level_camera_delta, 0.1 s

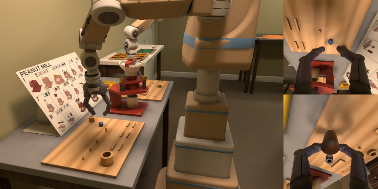R -65 433 1304, 2 100 -7, 96 0 28, 9, tips 0 -15 129, 0 11 130. L -187 397 808, 2 99 14, -99 0 13, 31, tips 0 24 146, 0 -23 146. Base. Camera 478, -1 37 93, 100 2 0

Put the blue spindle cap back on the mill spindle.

R500500500500500500491t500507497i500490495 L499514499500500501501t500500500i500500500 B500500500
